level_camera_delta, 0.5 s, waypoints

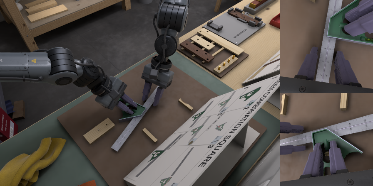R -39 587 406, 61 79 -5, -49 33 -81, 17. L 32 594 446, -24 90 -37, -85 0 53, 36. Base. Camera 622, -1 78 63, 100 1 0

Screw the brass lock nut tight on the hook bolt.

R485476498500500500500 L500500500
